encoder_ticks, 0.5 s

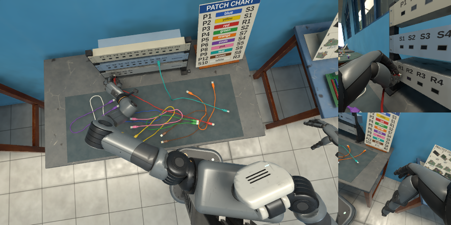R joints -53 50 53 138 97 -70 -4, 310 -420 224, -7 29 -95, 98 18 -2, 96, tips 17 -13 122, 29 106 123, 6 107 125, -18 107 121. L joints 63 91 -129 94 -22 -65 -156, 518 606 110, 76 21 -61, -13 -88 -47, 4, tips 18 -36 123, 24 -55 124, 6 -58 124, -14 -43 56. Torso joints 678. Base. Camera 126 240 1196, 21 3 -98, 12 -99 0
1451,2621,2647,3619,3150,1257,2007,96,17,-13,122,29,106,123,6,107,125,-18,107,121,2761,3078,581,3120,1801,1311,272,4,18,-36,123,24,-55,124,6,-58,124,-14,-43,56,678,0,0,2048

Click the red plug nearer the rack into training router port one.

1452,2624,2645,3619,3148,1258,2010,96,17,-13,122,29,106,124,6,107,125,-18,107,121,2760,3059,587,3095,1810,1323,272,0,16,-51,118,24,-51,122,6,-50,120,-13,-42,57,678,0,0,2048
